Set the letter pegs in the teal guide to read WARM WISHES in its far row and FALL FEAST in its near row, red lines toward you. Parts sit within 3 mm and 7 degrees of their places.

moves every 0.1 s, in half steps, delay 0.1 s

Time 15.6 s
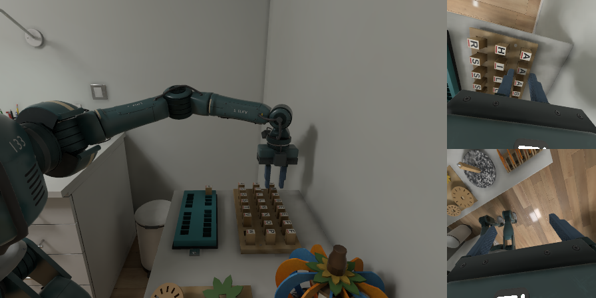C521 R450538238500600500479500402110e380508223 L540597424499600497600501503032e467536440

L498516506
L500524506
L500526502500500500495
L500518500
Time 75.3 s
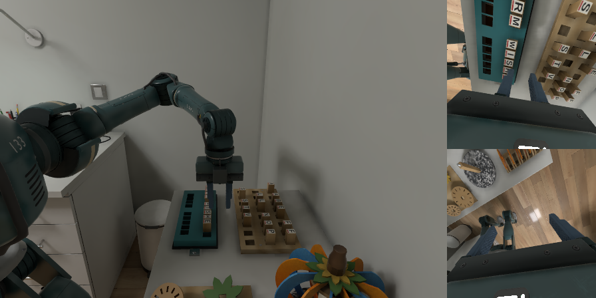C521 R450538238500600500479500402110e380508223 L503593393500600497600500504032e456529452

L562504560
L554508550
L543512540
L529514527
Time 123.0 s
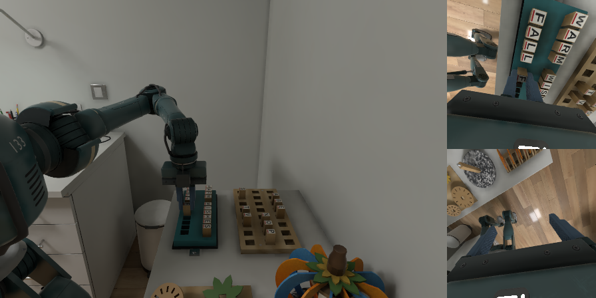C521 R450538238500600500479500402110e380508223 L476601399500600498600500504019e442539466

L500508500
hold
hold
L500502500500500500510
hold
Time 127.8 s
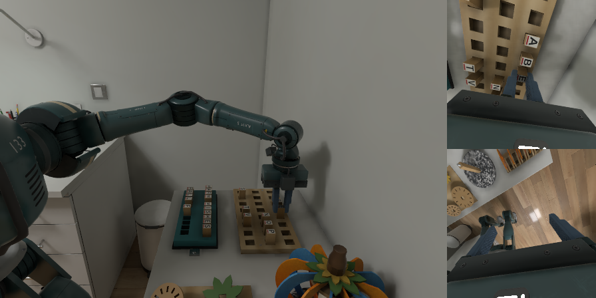C521 R450538238500600500479500402110e380508223 L541600400500600499600500504019e473537431

L488432498
L464442497
L440464496
L422482495
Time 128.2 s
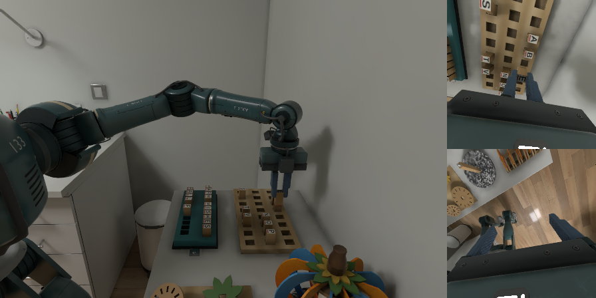C521 R450538238500600500479500402110e380508223 L533587399500600499600500504019e468530436

L414494493
L410500491
L408500491
L408500491
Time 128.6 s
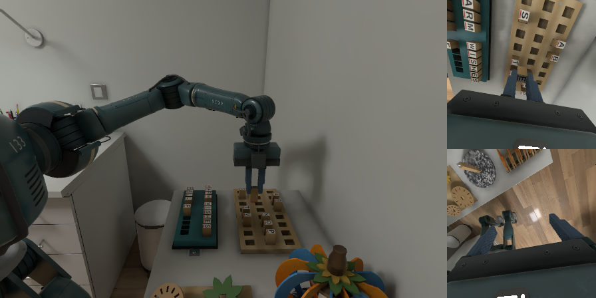C521 R450538238500600500479500402110e380508223 L514586397500600498600500504019e459530448

L408500491e463498539
L408500491
L408502491
L412504493
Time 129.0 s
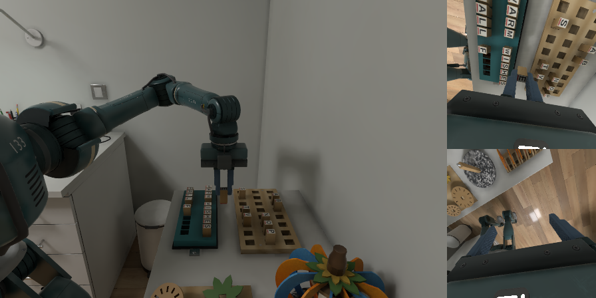C521 R450538238500600500479500402110e380508223 L496586395500600498600500504019e452530457

L418506493
L432514493
L448524494
L468532499
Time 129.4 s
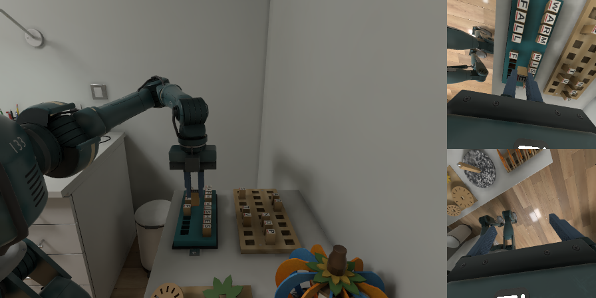C521 R450538238500600500479500402110e380508223 L480588393500600498600500504019e447533461

L484534503
L494530504e496504506
L498524504
L500512502
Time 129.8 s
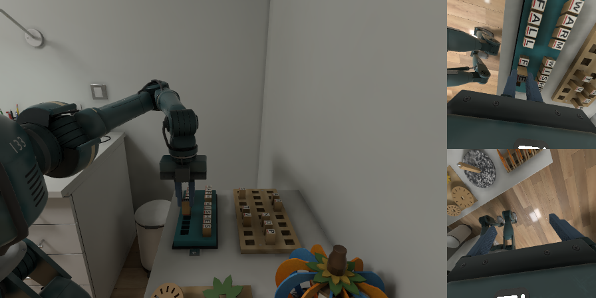C521 R450538238500600499479499402110e380508223 L477595393499600498600501504019e446535462

L500506500
hold
hold
hold
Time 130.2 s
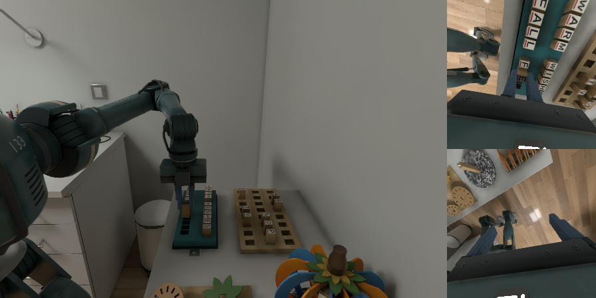C521 R450538238500600500479500402110e380508223 L477597393499600498600501504019e446535462

L500502502
L500506502500500498500
L500508500
L500510500
L500512500
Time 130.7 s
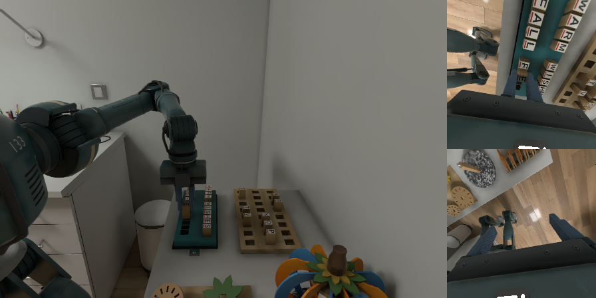C521 R450538238500600500479500402110e380508223 L477598394500600498600500504019e446536462

L500512500
L500510500
L500510500
L500512500
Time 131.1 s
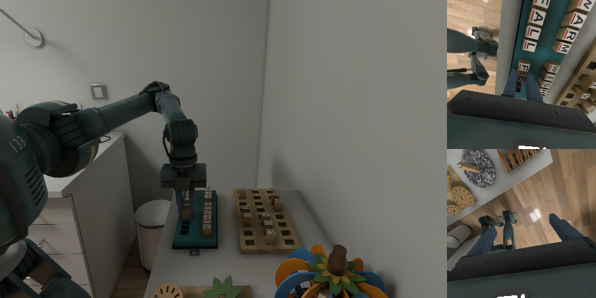C521 R450538238500600500479500402110e380508223 L477601394500600498600500504019e447536462

L500512500
L500508500
hold
hold
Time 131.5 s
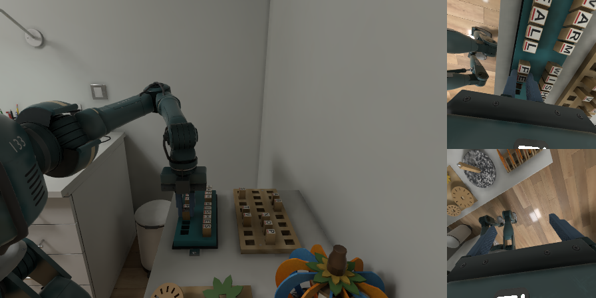C521 R450538238500600500479500402110e380508223 L477602394500600498600500504019e447537462

L500502500500500500510
hold
hold
hold
L500492500500500500503
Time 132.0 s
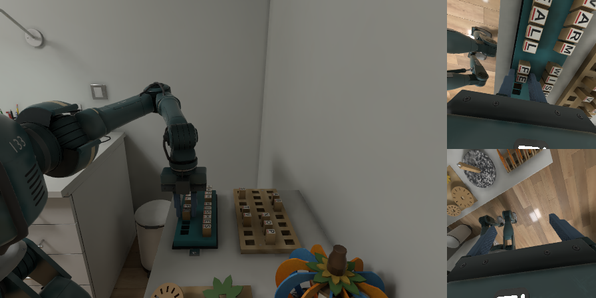C521 R450538238500600500479500402110e380508223 L477602394500600498600500504029e447537462

L500480500
L504468502
L510460504
L528464509
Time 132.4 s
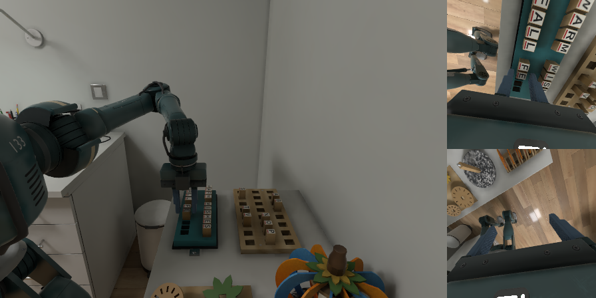C521 R450538238500600500479500402110e380508223 L477597394500600498600500504032e446536462

L551478518
L571490525
L583498527e517490485
L589500529e521488481
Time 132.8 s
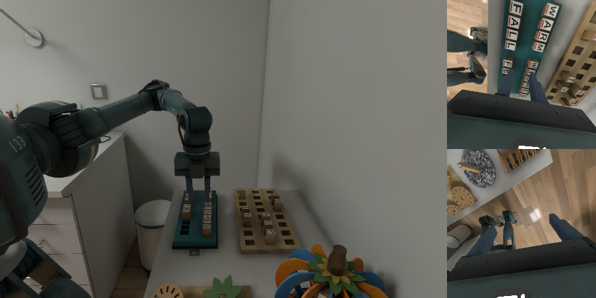C521 R450538238500600499479499402110e380508223 L489593398500600498600500504032e448534460

L591500531
L589500531
L591500529
L591500529
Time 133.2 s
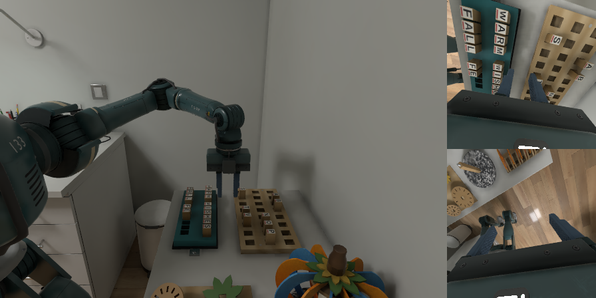C521 R450538238500600499479499402110e380508223 L509593405500600498600500504032e455533455

L591502529502500500500
L587502529
L585504527
L573506525e536504453
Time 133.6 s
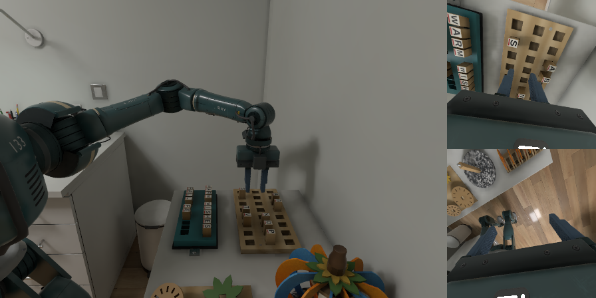C521 R450538238500600499479499402110e380508223 L528593412499600499600501504032e463534445

L557512518e528504459
L538514511
L522512507
L510508504
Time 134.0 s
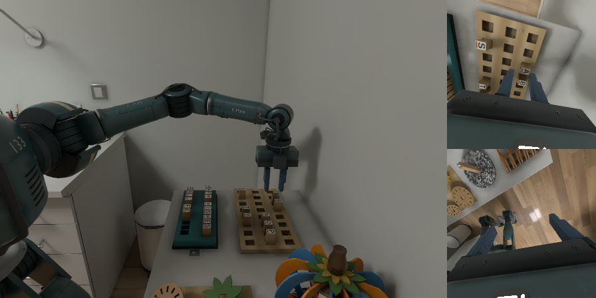C521 R450538238500600500479500402110e380508223 L539595416500600499600500504032e468535438

L504504502
hold
hold
hold
hold
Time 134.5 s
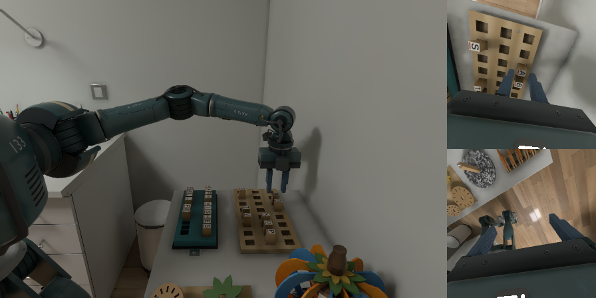C521 R450538238500600500479500402110e380508223 L540596417500600499600500504032e469536438

L500510498
L498520498
L498526500
L500526500500500500495
L500518500
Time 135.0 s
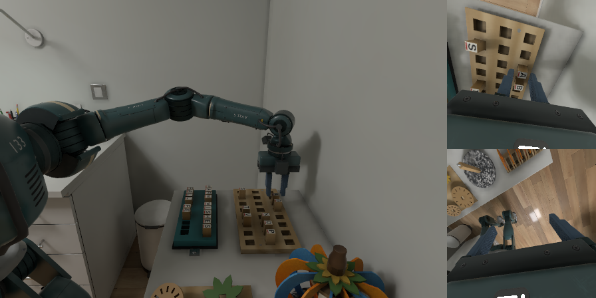C521 R450538238500600500479499402110e380508223 L540601416500600499600500504027e469538438

L500508500
L500504500
hold
L500500500500500500485
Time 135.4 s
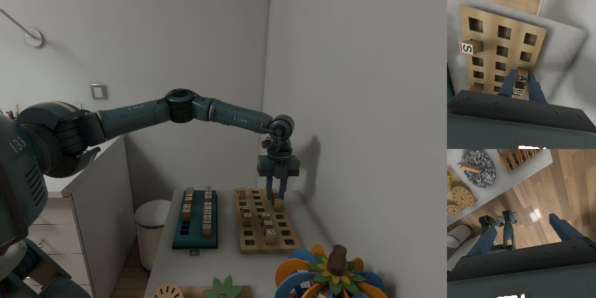C521 R450538238500600500479500402110e380508223 L540602416500600499600500504027e469538438

hold
hold
hold
L500490500500500500491
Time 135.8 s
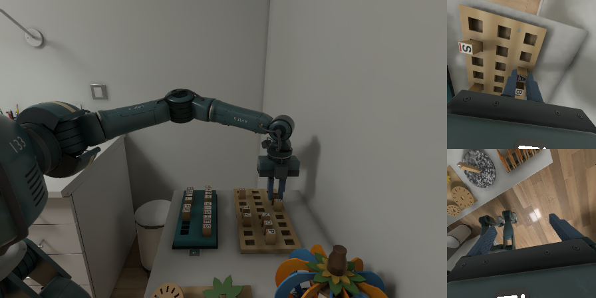C521 R450538238500600500479500402110e380508223 L540602416500600499600500504019e469538438

L500476500
L498456500
L494436498
L478434491
